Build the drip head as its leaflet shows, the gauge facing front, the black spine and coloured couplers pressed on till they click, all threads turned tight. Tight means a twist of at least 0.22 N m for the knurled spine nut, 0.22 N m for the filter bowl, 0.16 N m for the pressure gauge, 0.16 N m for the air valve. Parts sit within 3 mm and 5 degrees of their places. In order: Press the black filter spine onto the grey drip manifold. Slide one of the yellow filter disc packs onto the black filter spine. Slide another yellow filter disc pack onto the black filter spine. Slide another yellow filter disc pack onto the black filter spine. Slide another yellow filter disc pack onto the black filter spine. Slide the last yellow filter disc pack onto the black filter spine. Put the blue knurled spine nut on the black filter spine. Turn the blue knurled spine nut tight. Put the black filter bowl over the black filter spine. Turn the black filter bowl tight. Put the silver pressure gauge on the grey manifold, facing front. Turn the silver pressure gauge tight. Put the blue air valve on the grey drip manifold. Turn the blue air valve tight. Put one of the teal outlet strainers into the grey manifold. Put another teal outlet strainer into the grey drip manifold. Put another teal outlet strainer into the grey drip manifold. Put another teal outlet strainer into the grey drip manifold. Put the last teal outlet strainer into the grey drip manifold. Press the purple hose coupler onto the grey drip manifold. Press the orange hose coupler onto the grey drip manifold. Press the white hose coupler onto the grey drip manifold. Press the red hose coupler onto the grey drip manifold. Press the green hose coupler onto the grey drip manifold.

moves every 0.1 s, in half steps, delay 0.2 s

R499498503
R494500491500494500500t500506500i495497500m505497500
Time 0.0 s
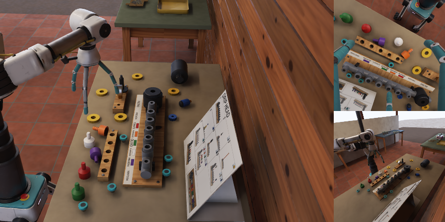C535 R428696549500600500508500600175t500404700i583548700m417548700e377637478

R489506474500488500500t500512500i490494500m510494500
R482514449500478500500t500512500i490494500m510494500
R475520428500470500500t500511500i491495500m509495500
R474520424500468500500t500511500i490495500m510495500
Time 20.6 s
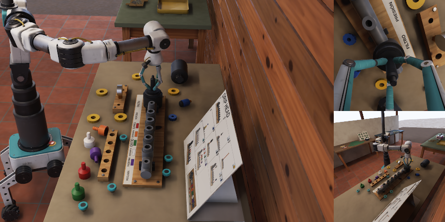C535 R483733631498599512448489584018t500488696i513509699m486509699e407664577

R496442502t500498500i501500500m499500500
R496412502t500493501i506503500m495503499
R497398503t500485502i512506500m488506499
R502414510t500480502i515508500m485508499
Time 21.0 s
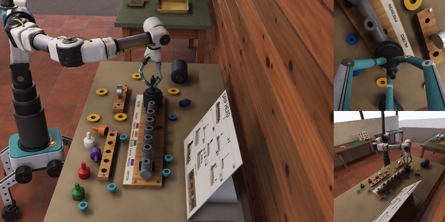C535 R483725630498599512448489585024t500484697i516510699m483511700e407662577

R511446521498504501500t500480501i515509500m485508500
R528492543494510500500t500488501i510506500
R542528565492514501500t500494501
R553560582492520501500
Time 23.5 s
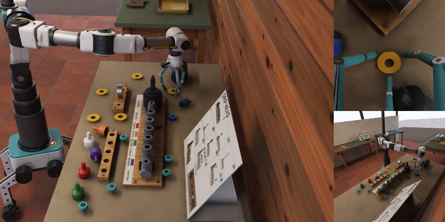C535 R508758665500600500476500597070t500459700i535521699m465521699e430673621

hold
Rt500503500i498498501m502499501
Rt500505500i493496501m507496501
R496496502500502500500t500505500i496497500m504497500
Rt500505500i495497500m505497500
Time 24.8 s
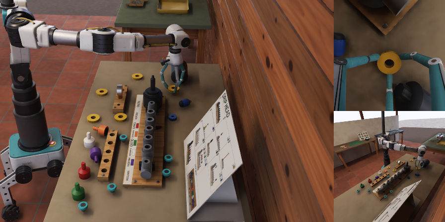C535 R508746664500600500478500598051t500468698i527516699m473516699e430669620

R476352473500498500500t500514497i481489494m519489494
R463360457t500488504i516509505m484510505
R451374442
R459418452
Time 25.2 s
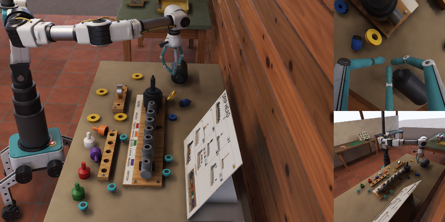C535 R505723660501600500477500597019t500480696i511507695m488507695e427657614

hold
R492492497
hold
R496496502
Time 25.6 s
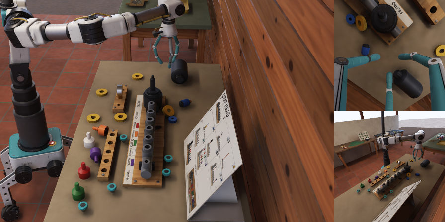C535 R500713654500600500477500597050t500469700i527516699m473516699e424653607

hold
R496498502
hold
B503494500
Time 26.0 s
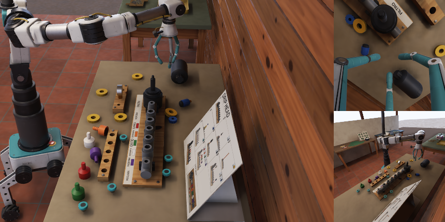C535 R500713654500600500477500597050t500469700i527516699m473516699e424652607

B509483500
B516472500
B518469500
B514475500
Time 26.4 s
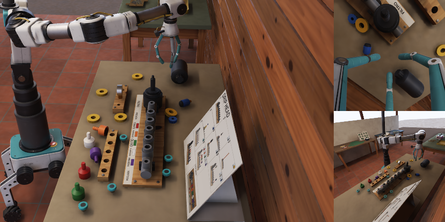C535 R505712650500600499477501597050t500469700i527516699m473516699e429653602

B506488500
hold
hold
hold
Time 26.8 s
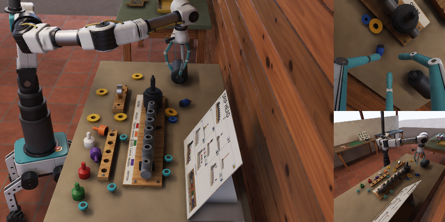C535 R511713642500600501477499597050t500469700i527516699m473516699e435652596

hold
hold
hold
hold
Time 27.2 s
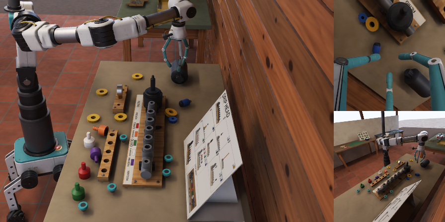C535 R510713644500600500477500597050t500469700i527516699m473516699e435652597

hold
hold
hold
R496512484500488504500t500497500i503502500m497501500
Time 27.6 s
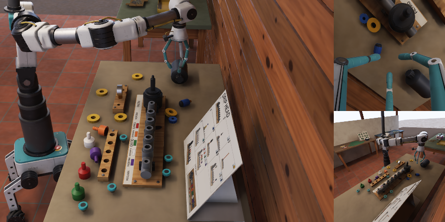C535 R511713643500600500477500597050t500469700i527516699m473516699e435653597

R495532465501474508500t500491500i508504500m493504500
R493556440502458516500t500491500i508505500m492505500
R493574423504446520500
R492584412507436523500
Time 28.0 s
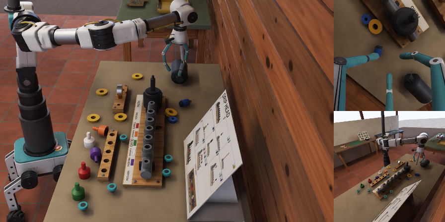C535 R510718638495600500464498593065t500461700i533519699m467519699e435655595

R491590409510434524500t500499500m499500500
R491590413511436521500
R489590425510444520500
R489580446508460514500
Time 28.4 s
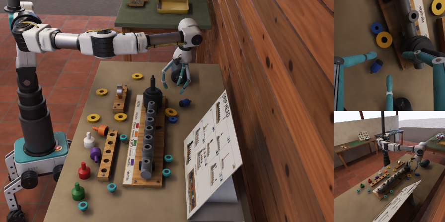C535 R508734622480598501432485572070t500459700i535521699m465521699e436664595

R492564469505476507500
R493538488
R494514496500496500500
hold
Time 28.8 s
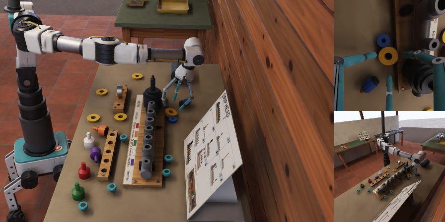C535 R507747615473596501421478557070t500459700i535521699m464520699e437671597

hold
hold
hold
hold
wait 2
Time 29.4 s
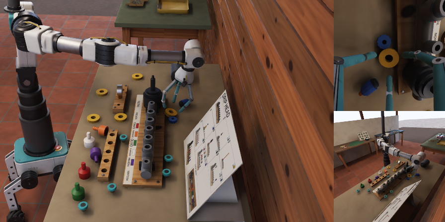C535 R507748614473596501421478557070t500459700i535521699m464520699e437672597

hold
R490512502498504501500
R486530502499508503500
R483542500497510503500
R485540500499510503500
R489526500
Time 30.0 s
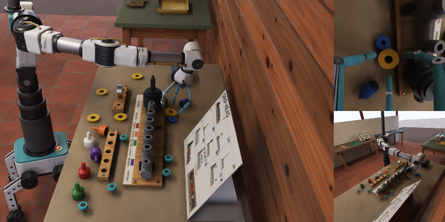C535 R505752614472596501423477560070t500459700i535521699m464520699e437674597

R492510501500504500500
hold
hold
hold
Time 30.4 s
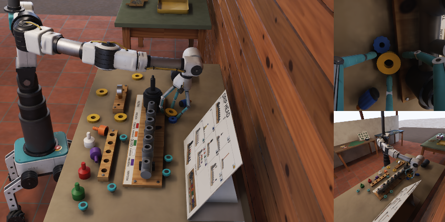C535 R504756614471596501426477563070t500459700i535521699m464520699e437676596

Rt500503500i498499500m502499500
R496496502498502501500t500505500i496497500m504498500
Rt500505500
R496496502498504501500t500505500i496498500m504498500
Rt500505500i496498500m504498500
R496494500499504498500t500504500i496498500m504498500
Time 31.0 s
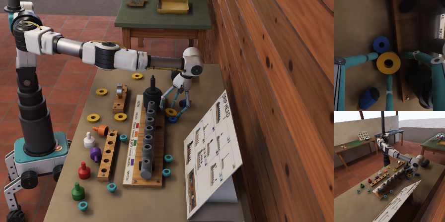C535 R504756614471596501426477563061t500464700i532518699m468519699e437676597

R496474502
R496446502t500508498i491495498m510494498
R494410502500498500500t500514496i483490495m518489495
R491386504t500517495i480488494m521487494
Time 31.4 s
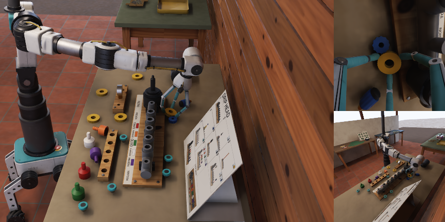C535 R504752614471596501428477565053t500468700i528516699m471517699e436674596

R488368507499498498500t500515497i481489495m519488495
R481364512500498496500t500514497i482489495
R471364518501498491500t500513497
R459372527499498487500i483490495m517488495
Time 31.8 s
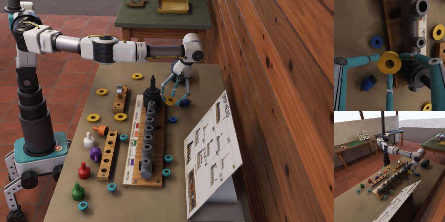C535 R503731615473596501426479564051t500469699i527516699m472517699e435664593

R440390539499498481500t500512497e457454436
R424416552499500477500e448466424
R408448561499500472500
R407476564501498471500t500514497m519489494
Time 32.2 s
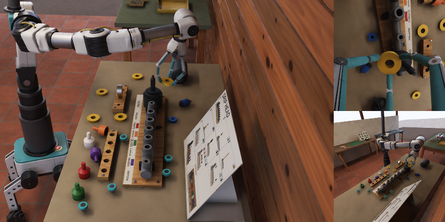C535 R495711621484599500424488563051t500469699i527516699m472517699e427654581

R428504551502498478500t500515497i482489495m520488494
R453522534501498487500
R479522517i481489495
hold
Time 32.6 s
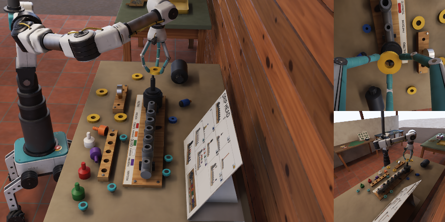C535 R483709630499600500422500563051t500469699i527516699m472517699e419655571

hold
hold
hold
hold
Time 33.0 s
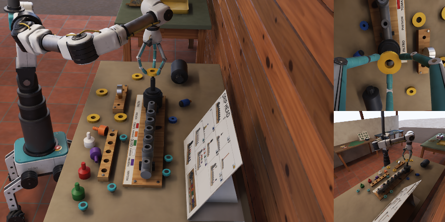C535 R482712631500600500422500563051t500469699i527516699m472517699e419656570

Rt500514497i482490495m518488495
R498498501
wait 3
R498508501503500501500i482489495m519488494
R499520498505500502500
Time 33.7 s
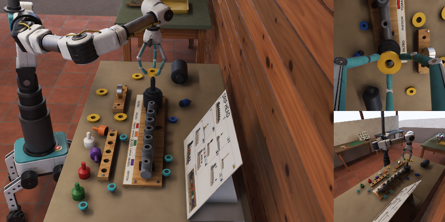C535 R482712631500600500422500563051t500469699i527516699m472517699e419656571

R499544498
R497564499
R496578502502500499500
R496580502
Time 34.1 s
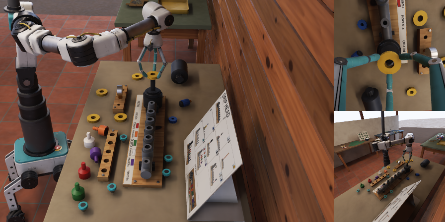C535 R483721631499600502422497562051t500469699i527516699m472517699e419659569

R496568502
R496552502e498512496
R496528502e499506498
R496510502
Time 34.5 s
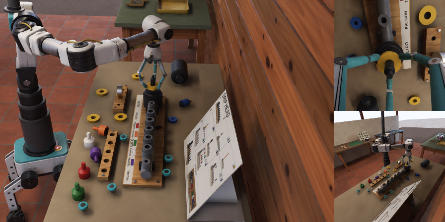C535 R482732631499600503422497563051t500469699i527516699m472517699e418663568

hold
hold
R498498501500502500500t500511498i486492496m515490496
Rt500504499i495497499m505497499
R498498501500504500500t500499500i501500500m499500500
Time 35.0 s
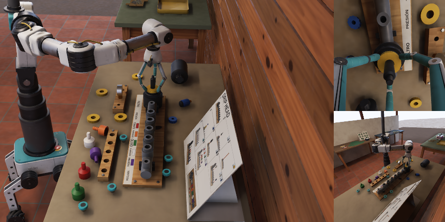C535 R482734631499600503422497563051t500469699i527516699m472517699e418663568

R498494501t500499500i501501500m499501500
R496470502t500498500i502501500m499501500
R497442503t500498500i502501500m498501500
R497410503t500494500i505503500m495502500
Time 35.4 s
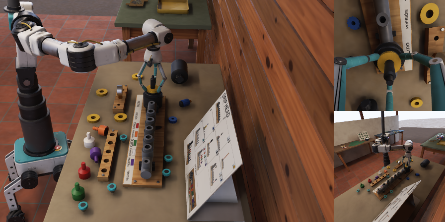C535 R482734631499600503423497564055t500467699i529517699m470518699e418663568

R496394502t500494500i506503500m495502500
R490408496t500495500m496502500
R480442489498504501500t500497501i503501501
R456488472498512501500i501501501
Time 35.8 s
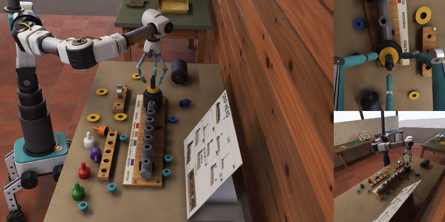C535 R482718631499600503423497564066t500461699i534520699m465520699e418658569

R435526457497520499500
R414558442497528499500e429532425
R405576435498530501500
R402584434498530501500
